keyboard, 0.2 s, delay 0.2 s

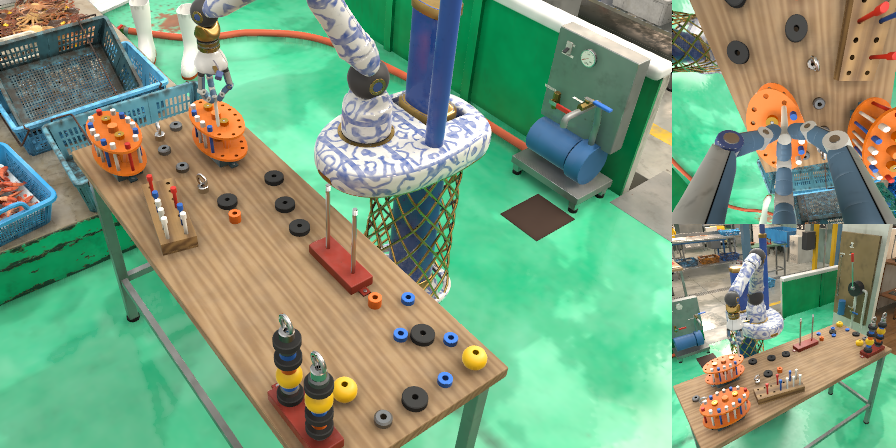R -331 1067 1723, 0 100 0, -99 0 14, 9, tips 0 -12 145, 12 7 146, -10 6 146. Base. Camera 1326, 1 67 74, 100 -1 0

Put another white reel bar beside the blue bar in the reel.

> a2 f17 z13
